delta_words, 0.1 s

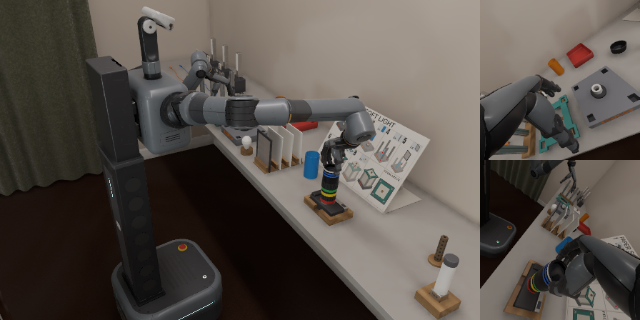R 308 718 1167, 1 100 1, -29 -1 96, 45, tips 17 16 123, 26 77 124, 6 78 124, -14 43 56. L -86 732 1813, 0 100 0, -84 0 -54, 96, tips 17 13 122, 29 -106 123, 6 -107 125, -18 -107 121. Base. Camera 902, 0 51 86, 100 0 0

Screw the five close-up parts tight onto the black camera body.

R right 2 down 3 near 2 cw 25 tipleft 1 close 15t502520497i499490498m500489497r500500500 L right 1 tipaway 0 B500500500
